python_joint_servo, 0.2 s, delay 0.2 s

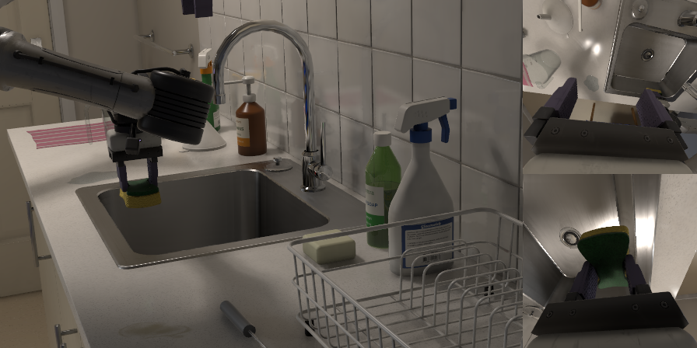R joints 71 27 -95 122 -112 88 8, 359 -51 987, 0 0 -100, -100 4 0, 45. L joints 110 40 -97 84 104 -97 44, 584 251 1276, 0 0 -100, 0 -100 0, 94. Torso joints 605. Base. Camera 62 -1651 1432, 31 91 -27, 94 -34 -6
right.servo_j([1.232, 0.472, -1.660, 2.133, -1.955, 1.533, 0.148])
right.gripper.move(0.045)
left.servo_j([1.912, 0.699, -1.696, 1.465, 1.819, -1.694, 0.766])
left.gripper.move(0.094)
torso.move(0.605)
base.move(0.000, 0.000, 0.000)

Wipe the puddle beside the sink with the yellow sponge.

right.servo_j([1.232, 0.253, -1.639, 1.942, -1.930, 1.549, 0.137])
right.gripper.move(0.044)
left.servo_j([1.911, 0.699, -1.696, 1.466, 1.820, -1.692, 0.767])
